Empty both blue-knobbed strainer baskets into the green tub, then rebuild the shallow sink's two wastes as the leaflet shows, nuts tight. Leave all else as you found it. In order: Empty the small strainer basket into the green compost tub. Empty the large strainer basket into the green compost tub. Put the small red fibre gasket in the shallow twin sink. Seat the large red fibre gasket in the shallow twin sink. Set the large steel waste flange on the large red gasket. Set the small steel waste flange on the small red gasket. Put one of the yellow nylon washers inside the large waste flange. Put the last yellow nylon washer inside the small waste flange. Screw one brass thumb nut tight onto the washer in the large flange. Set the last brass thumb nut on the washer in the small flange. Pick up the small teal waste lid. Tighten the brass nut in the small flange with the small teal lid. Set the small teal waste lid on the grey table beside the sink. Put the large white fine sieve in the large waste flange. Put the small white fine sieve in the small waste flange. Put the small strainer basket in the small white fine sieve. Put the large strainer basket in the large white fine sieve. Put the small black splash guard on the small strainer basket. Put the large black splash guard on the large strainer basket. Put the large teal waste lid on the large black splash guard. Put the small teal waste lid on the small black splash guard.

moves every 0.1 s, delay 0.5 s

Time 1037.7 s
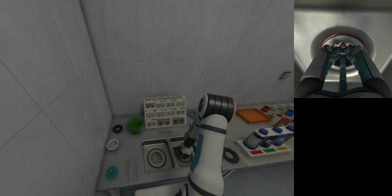C535 R578718353500600500571500570016t500484647i515495646m510513647r491513646l485495646e565560321

R500490499
R501495499i501500500
hold
R500499499
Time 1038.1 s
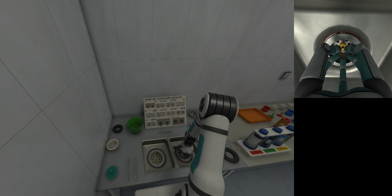C535 R577714353500600500571500570026t500479647i519493646m512517647r488517646l481494646e564558318

hold
hold
hold
R500494499t500499500i501500500m501501500r500501500l499500500
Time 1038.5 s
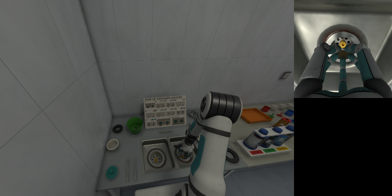C535 R578710353500600500571500570028t500478647i521493646m513518647r487518646l479493646e563554315

R500488499500498500500
R500478499500496500500
R501468500500495500500
R503458500500493500500
R508454501500490500500
R520460504500487500500
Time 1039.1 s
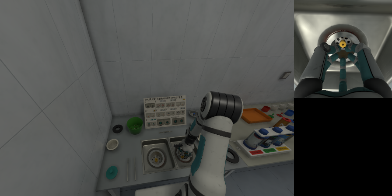C535 R577708353500600500571500570029t500478647i521493646m513518647r487518646l479493646e562554314

R533470508500485500500
R543482511500484500500
R548491512500483500500
R550495513500483500500
